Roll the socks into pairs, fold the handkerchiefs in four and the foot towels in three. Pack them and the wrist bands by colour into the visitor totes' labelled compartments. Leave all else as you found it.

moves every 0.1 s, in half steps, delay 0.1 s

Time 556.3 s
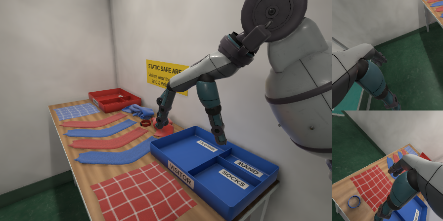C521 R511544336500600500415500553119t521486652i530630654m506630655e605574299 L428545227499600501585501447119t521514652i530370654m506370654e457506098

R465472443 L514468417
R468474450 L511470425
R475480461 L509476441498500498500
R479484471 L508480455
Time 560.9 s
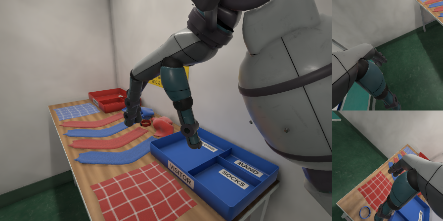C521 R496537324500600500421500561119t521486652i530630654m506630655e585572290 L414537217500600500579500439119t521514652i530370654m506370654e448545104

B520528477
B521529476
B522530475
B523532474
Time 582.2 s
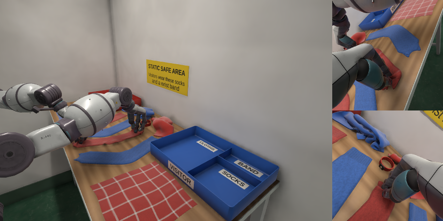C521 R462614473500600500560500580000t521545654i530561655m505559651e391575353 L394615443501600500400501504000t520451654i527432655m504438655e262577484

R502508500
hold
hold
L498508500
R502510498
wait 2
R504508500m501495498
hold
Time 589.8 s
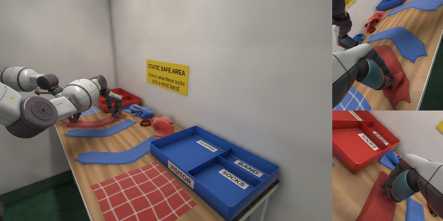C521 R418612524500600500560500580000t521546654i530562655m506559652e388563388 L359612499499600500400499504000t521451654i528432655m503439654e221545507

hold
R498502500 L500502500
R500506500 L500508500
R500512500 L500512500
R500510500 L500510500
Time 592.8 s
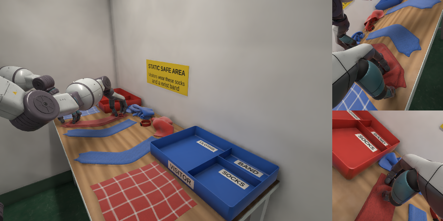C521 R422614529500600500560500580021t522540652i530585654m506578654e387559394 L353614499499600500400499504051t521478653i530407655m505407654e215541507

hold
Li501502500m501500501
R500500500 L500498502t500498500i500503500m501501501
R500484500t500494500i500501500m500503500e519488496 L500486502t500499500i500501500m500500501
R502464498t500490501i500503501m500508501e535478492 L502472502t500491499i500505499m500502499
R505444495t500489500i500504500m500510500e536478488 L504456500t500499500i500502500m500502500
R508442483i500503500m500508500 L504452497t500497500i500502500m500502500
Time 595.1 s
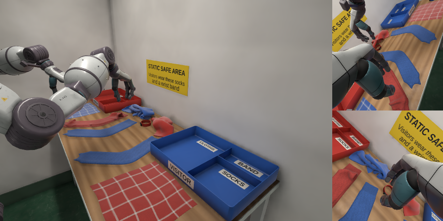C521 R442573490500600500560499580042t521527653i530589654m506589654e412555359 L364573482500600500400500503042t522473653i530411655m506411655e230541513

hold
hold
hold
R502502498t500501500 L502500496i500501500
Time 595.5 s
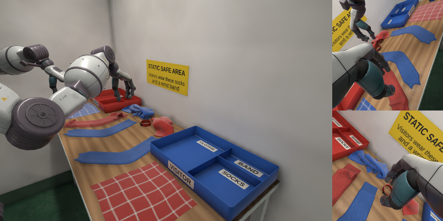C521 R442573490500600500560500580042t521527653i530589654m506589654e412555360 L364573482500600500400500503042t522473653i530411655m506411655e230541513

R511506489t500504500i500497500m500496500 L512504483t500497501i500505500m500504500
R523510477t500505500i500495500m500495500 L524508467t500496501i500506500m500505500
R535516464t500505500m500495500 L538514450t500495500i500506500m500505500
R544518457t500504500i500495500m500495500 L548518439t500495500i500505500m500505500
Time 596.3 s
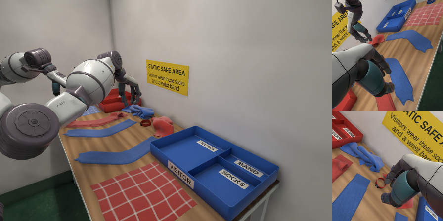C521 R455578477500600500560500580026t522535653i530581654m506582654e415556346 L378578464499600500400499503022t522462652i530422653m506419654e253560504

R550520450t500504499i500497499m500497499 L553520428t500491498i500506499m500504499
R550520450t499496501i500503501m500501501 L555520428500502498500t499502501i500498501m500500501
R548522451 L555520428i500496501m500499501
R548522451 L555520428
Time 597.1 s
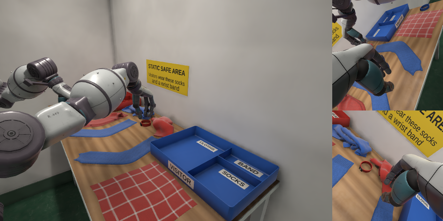C521 R475587456500600500560500580024t521536653i530581655m506581655e417554329 L400587434500600500400500503025t521464653i530419655m506419655e282576484

R538548466 L546542435
R533556474 L544548439
R524562481 L539558448
R518564486 L529564457
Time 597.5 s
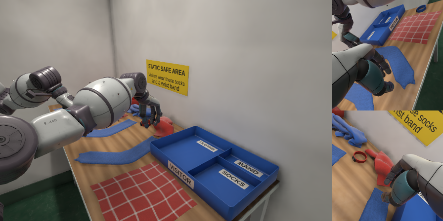C521 R483598449500600500560500580025t521536653i530581655m506581655e416555326 L410596420499600500400499503025t521464653i530419655m506419655e290580473

R509560491 L517566474
R502554496 L507564489
R500544500 L500554498
R500532500 L498542500e486504500
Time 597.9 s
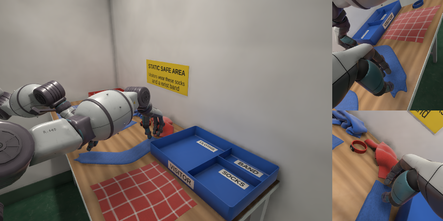C521 R485610448500600500560500580025t521536653i530581655m506581655e413558327 L414610415499600500400499503025t521464653i530419655m506419655e289583468

R500518500 L500522502
hold
hold
hold
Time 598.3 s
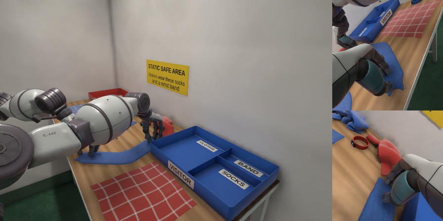C521 R485613448500600500560500580025t521536653i530581655m506581655e413559327 L414613416500600500400500503025t521464653i530419655m506419655e288583469

hold
R500502500 L500502500
R500504500 L500504500
R500506500 L500506500
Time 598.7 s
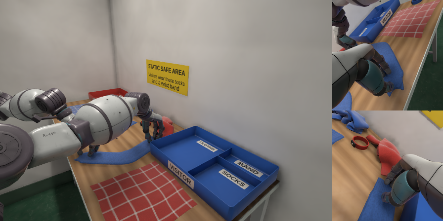C521 R485614448500600500560500580025t521536653i530581655m506581655e413559327 L414614416500600500400500503025t521464653i530419655m506419655e288583469

R500506500 L500508500
R500506500 L500506500
Rm500500499 L500506500
R500506498 L500506500
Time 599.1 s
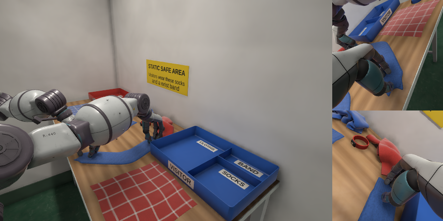C521 R485614448500600500560499580024t521536653i530581655m506581655e413559327 L413615416500600500400500503025t521464653i530419655m506419655e287583469

Rt500499500 L500508500
Ri500500499
hold
R500506500
hold
Rt500501500i500501500 Lt501498500i500501500m500501500
Rt501510498i500495499m500498500 Lt501494500i500504500m500504500
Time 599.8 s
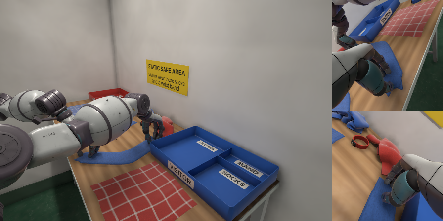C521 R484614448500600500560500580024t521536653i530581654m506581654e413559327 L414615416500600500400500503025t521464653i530420655m506419654e287583469

Rt502521494i500488497m500494498 L500504500i500505500m500505500
Rt503529490i500482495m500491497 Lt500494500i500505500m500505500
Rt503522491i500486495m500492497 Lt500495500i500505500m500505500
Ri500489497m500494499 L500504502t500495500i500505500m500505500
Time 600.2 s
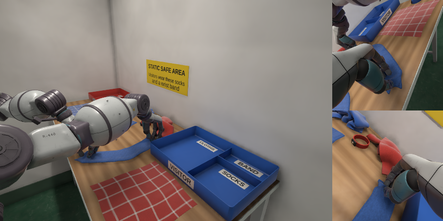C521 R484615448500600500560500580000t523553649i530571652m506572651e412559327 L414615416500600500400500503012t522458654i530425655m506426654e287583469

Rt502516494i499488496 Lt500495500i500506500m500505500
R502504500i499487496m500497500 Lt500495500i500506500m500505500
Rt502517493i499486495m500496499 Lt500494500i500506500m500505500
R500506500t502518493i500484495 Lt500494500i500507500m500505500
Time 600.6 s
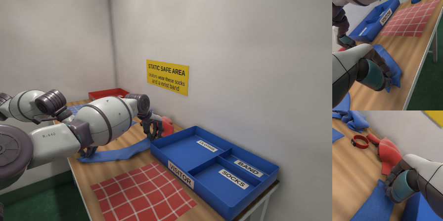C521 R485615448500600500560500580000t522554649i529572653m506569651e412559327 L414615416500600500400500503000t522452654i530431655m506432655e287583469

Rm500496499 L500506500t500494499i500507499m500505500
Rt503519492i500484494 Lt500494499i500507498m500505500
Ri499483493m500496499 Lt500497499m500501500
Rt502520491 Lt502485495i499512496m500503498
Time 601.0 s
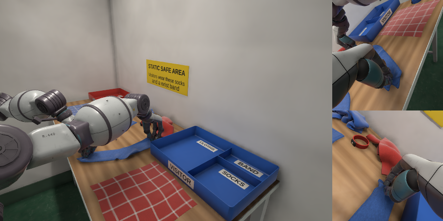C521 R485615448500600501560499580000t522554650i530571653m506567651e412559327 L414615416500600500400500503000t521449654i530436655m506437655e287583469

Lt503473489i499519492m500507496
Lt504467485i499524489m501509494
Lm501509495
hold
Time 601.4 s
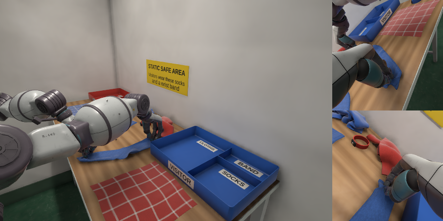C521 R484615448500600501560499580000t522554650i529571653m506567651e412559327 L413615416500600500400500503000t519445653i530437655m506439653e287583469

hold
L500506502
hold
R502506498
Rm501496499
hold
Ri500482493
R500508500498500500500
hold
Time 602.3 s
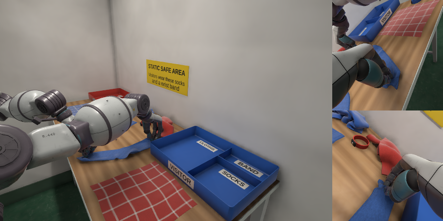C521 R485615448500600501560499580000t522554650i530571653m506566652e412559327 L413615416500600500400500503000t519445653i529437655m506439653e287583469

Rt503521491
hold
hold
hold
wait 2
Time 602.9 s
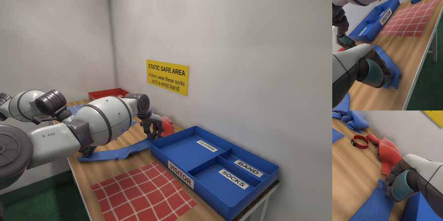C521 R484614448501600500560499580000t522554650i530571653m506566652e412559327 L413615416500600500400500503000t519445653i529437655m506439653e287583469

Ri499481493m500495498
hold
hold
Rt503522491
R500504498 L502502502
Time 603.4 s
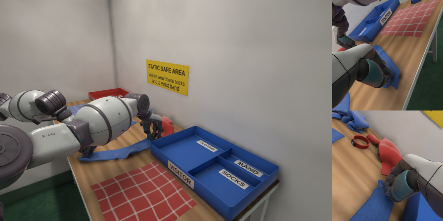C521 R484614448501600500560499580000t521554650i529571654m506566652e412559327 L413615416500600500400500503000t519445653i529437655m506439653e287583469

R498492496 L504490502
R497476494t504523490i500480492m500495497 L508472503
R495456493 L510454501
R491444493 L510444501
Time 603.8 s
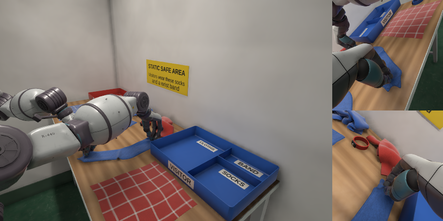C521 R484609447501600500560500580000t521555651i529572654m505566652e413558325 L415610416500600500400500503000t519445653i529437655m506439653e290583469

R486444496m501494498 L508442503
R486446502498500502500 L505444509
R482450512 L498448516t502504501i501499500m500497502
R477454521i500479492 L489452525500500502500
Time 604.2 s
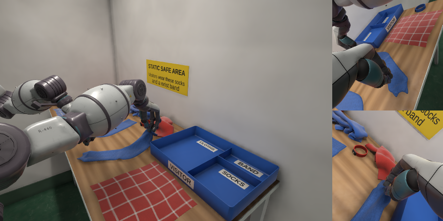C521 R481597447500600500560500580000t521554651i529571654m506566653e415556324 L416598418500600500400500503000t519445653i530436655m506439653e294580471

R472458531 L478458534i500500499
R471460537 L471458537t502499499i499503498m500499500
R469460541t503524489m500494497 L471460541t502495499i499505498
R469464543 L471462541t502495498i500505498m500501499e483480538
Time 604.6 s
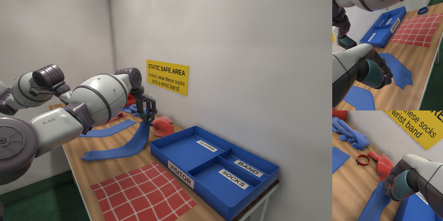C521 R475589455500600499560500580000t521554651i529571655m506566653e416555329 L410589425500600500400500503000t520447653i530435655m506437654e291578477

R469468543 L469468543t501498499i500503499m500499500
R468474545 L468472545t501501500i500502500
R466484546 L466484546t501500500
R464492548 L464490548t501499499i500502499
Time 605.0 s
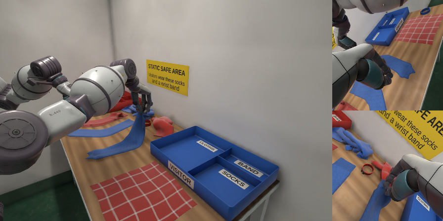C521 R468583464500600499560501580000t521554651i529570655m505565653e417555337 L404583435500600500400500503000t520448653i530435655m506436654e285574485

R461498552e495502540 L462498550t501499499
R461502552 L461502552
R462506550 L461506552m500501500
R462506550 L462506550
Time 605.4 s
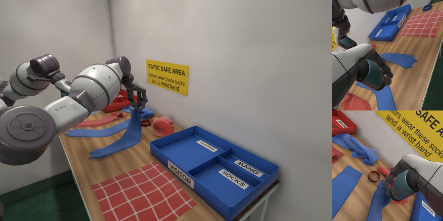C521 R460583474500600499560501580000t521554651i530570655m505565653e415556346 L396583445500600500400500503000t520448652i530435655m506436654e274571492

R466504546 L466504546
R471504539 L471502541
R479506528 L478504530
R483504520 L485504520
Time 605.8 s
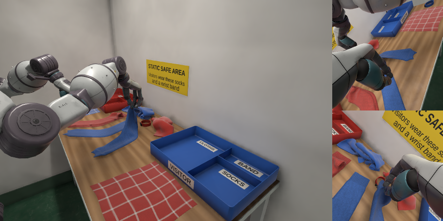C521 R454584483500600499560501580000t521554651i530570654m505565653e413557353 L390583454500600500400500503000t520448652i530435655m506437654e265568497

R493500511502500500500 L493502509
hold
hold
hold
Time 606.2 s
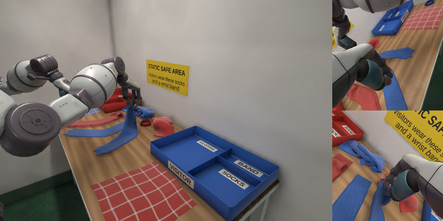C521 R453584484500600500560500580000t521554651i530570654m505565653e412557354 L389583455500600500400500503000t520448652i530435655m506437654e263567497

hold
hold
hold
L500500500i500501500
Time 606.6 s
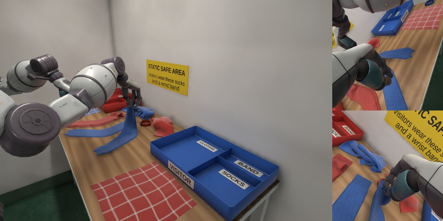C521 R453584484500600500560500580000t521554651i530570654m505565653e412557354 L389583455500600500400500503000t520448652i531435655m506437654e263567497

hold
hold
hold
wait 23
R504502497 L511504495500496500500t501501500i500499500m500498501
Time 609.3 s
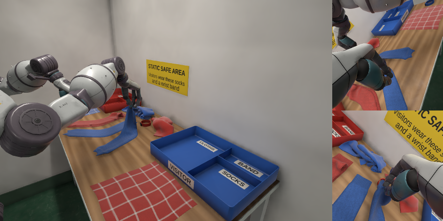C521 R453584484500600500560500580000t520554651i530570654m505566653e412557354 L389583455500600500400500503000t520448652i531435655m506437654e263567497

R513502492 L524508489500490500500t501511501i501488502m500491501
R522504489 L535512480502486500500t500524501i501478501m499474503
R526502485 L541514477502482500500t500526500i500477500m500473501
R526504485 L545516475500480500500i499483499m500483499
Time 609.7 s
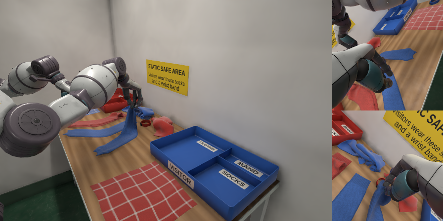C521 R456584483500600500560500580000t520554651i530570654m505566653e413556353 L394585452499600500400499496025t520464653i531419656m505419656e270572492

R528504485 L548516474500480500500t501508500i499492499m501494498
R526504485 L548516474502480500500
R528502485 L548516474502480498500
R526504483 L548518472502480498500
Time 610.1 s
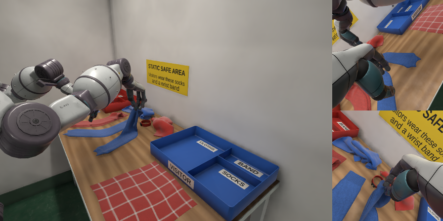C521 R462585479500600500560500580000t520554651i530570654m505566653e414555350 L404589447499600500402499481049t521477653i530408655m506408654e281577482

R526504483 L548518472502480500500t501499500i499501499
R526504481 L548520474502478500500
R526502481 L545522475500478498500t500499500
R523502481 L543524475500480498500e539510458
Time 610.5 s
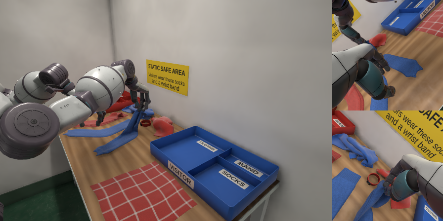C521 R468586476500600500560500580000t520554651i530569654m505566653e416555348 L414593441499600500406499466047t521476653i530409654m506408654e291581472

R521502480 L543526477502480500500
R521502478 L541528477502480500500
R521506474 L541532475502480498500
R521504474 L539534477502480498500
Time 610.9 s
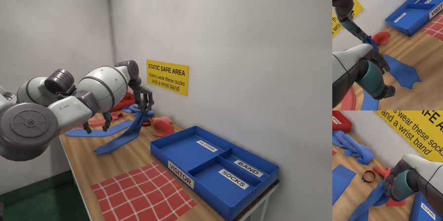C521 R472586471500600500560500580000t520554651i530569654m505566653e416554344 L423598436499600500412499453047t521476653i529409654m506408654e299583462

R519502476e511492479 L535534480500482498500
R517502478 L526534485500486498500
R515502480 L520532488502490500500
R510502485 L511528493500494500500
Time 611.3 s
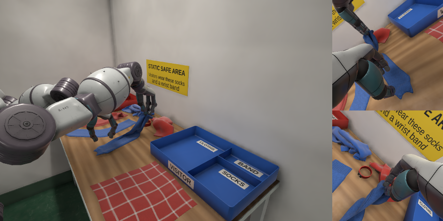C521 R476587466500600500560500580000t520554651i530569654m505566653e418553340 L429606432499600500418499442047t521476653i529409654m506408654e304584455

R507502489 L504522498
R505502495 L500514502
hold
hold
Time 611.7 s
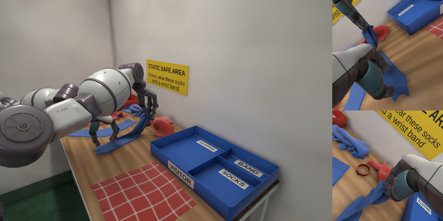C521 R477587464500600500560500580000t520554651i530569654m505566653e418553339 L430609432499600500419499441047t521476653i529409654m506408654e304584454

L498502500
hold
hold
hold
